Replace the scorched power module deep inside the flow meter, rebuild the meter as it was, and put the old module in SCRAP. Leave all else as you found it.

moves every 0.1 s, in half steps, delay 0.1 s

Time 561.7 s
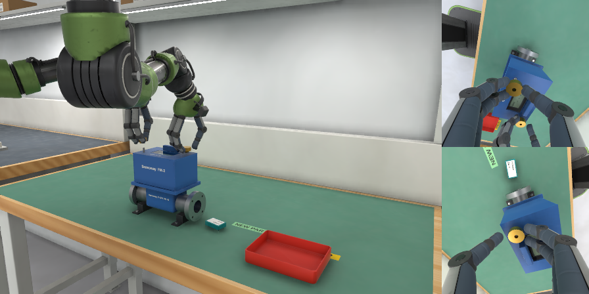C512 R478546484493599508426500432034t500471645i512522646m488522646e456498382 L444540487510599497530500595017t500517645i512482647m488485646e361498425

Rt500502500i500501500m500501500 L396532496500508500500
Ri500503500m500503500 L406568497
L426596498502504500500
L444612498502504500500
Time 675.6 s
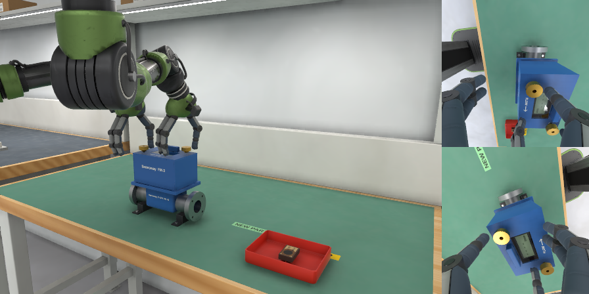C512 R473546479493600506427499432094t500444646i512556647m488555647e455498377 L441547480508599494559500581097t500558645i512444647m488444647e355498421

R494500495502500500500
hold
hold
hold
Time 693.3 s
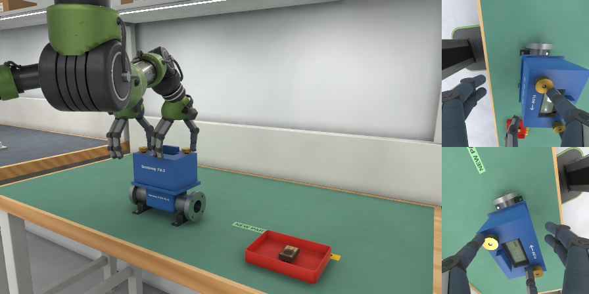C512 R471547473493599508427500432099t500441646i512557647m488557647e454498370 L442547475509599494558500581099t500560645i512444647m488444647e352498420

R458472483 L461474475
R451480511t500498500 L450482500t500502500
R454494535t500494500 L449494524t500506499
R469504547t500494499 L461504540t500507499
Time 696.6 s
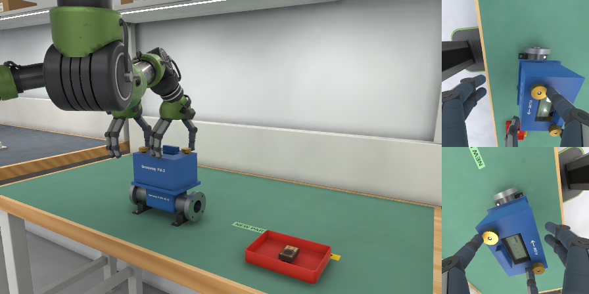C512 R470547477493599508427500431101t500439645i512557647m488557647e455498374 L440548479509599494558500581098t500559645i512444647m488444647e353498420

R503450488t500508501 L493454493500500500500
R517434474498498498500t500508501 L483434506502496502500t500486501
R537434456496496496500t500502500 L467432526504490504500t500497500
R559448440493494493500t500497499 L454442555503482506500t500508500
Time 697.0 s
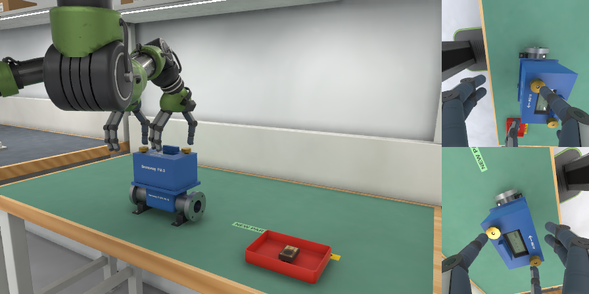C512 R471539474494600507427500431093t500446646i512557647m488557647e454498372 L438540479508600495557500582086t500547646i512444647m488444647e353498420

R572462432493492493500 L444458572505476509500t500510499
R575470428491490493500t500497499 L441468578505474511500t500508499
R568472431493492493500 L444472568505476511500
R555478442495494493500 L452476553505480509500
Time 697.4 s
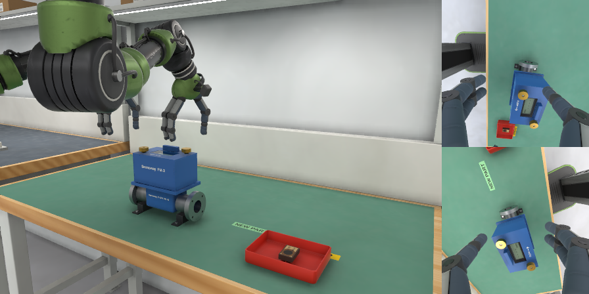C512 R482533464496600503430500428096t500443646i512557647m488557647e453498368 L430533490504600498547500588094t500556646i512444647m488444647e355498421

R539484456497496494500 L464482536505486507500
L480490520
R507494489498498498500 L491496507
hold
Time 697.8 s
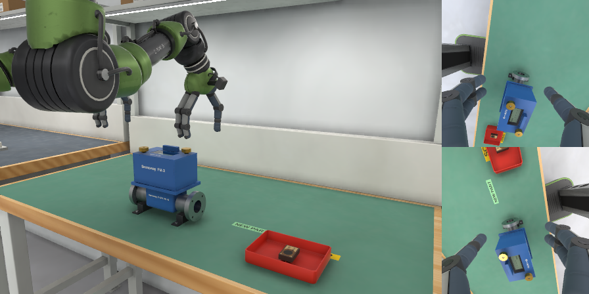C512 R490530456500600501433500426097t500443645i512557647m488557647e451497364 L423530498500600500538500592096t500557645i512444647m488444647e357498423

hold
R498500500
hold
hold
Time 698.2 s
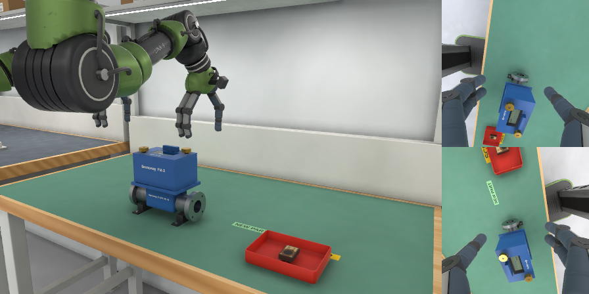C512 R490530456500600500433500426097t500443645i512557647m488557647e451497364 L423530498500600500538500592096t500557645i512444647m488444647e357498423

L498498496
R496500498
hold
L498500498
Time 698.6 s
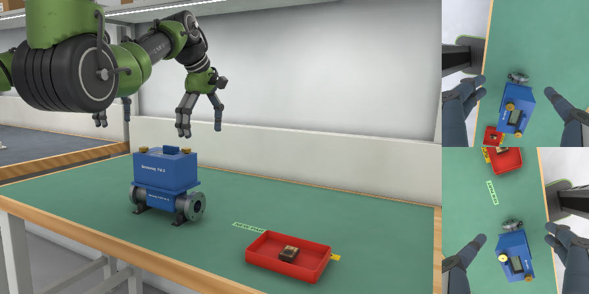C512 R490530455500600500433500426097t500443645i512557647m488557647e451497364 L423530498500600500538500592096t500557645i512444647m488444647e357498423

hold
hold
hold
hold
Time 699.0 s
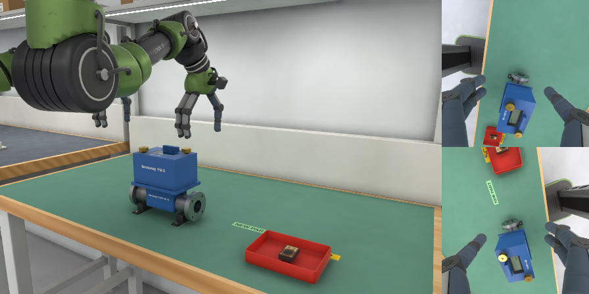C512 R490530455500600500433500426097t500443645i512557647m488557647e451497364 L423530498500600500538500592096t500557645i512444647m488444647e357498423

hold
hold
hold
hold
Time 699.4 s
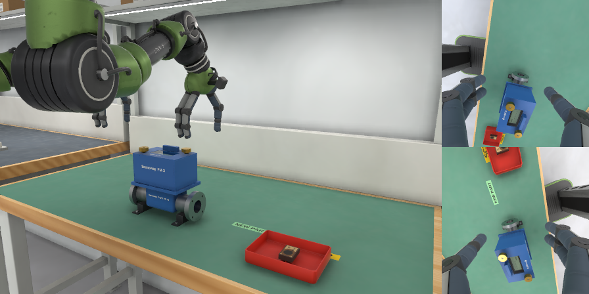C512 R490530455500600500433500426097t500443645i512557647m488557647e451497364 L423530498500600500538500592096t500557645i512444647m488444647e357498423

done
